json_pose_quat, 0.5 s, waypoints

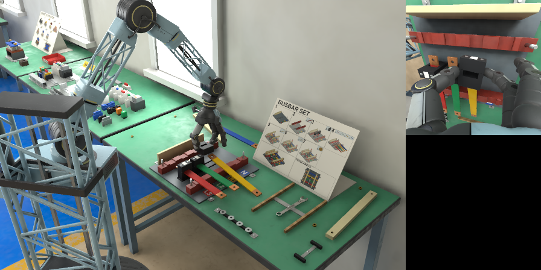R 444 -406 98, -16 13 -98, 79 -57 -21, 51, tips 0 -43 175, 30 96 176, 0 32 178, -30 96 176. Base. Camera -1123 -823 1066, 84 23 -49, 24 -97 -4
{"arm": {"position": [0.444, -0.406, 0.098], "rotation": [0.094, -0.886, -0.452, 0.045], "gripper": 0.051, "thumb": [0.000, -0.043, 0.175], "index": [0.030, 0.096, 0.176], "middle": [0.000, 0.032, 0.178], "ring": [-0.030, 0.096, 0.176]}, "base": [0.000, 0.000, 0.000]}

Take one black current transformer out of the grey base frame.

{"arm": {"position": [0.505, -0.332, 0.124], "rotation": [0.111, -0.884, -0.455, 0.015], "gripper": 0.036, "thumb": [0.000, -0.018, 0.170], "index": [0.030, 0.095, 0.176], "middle": [0.000, -0.007, 0.162], "ring": [-0.030, 0.095, 0.176]}}
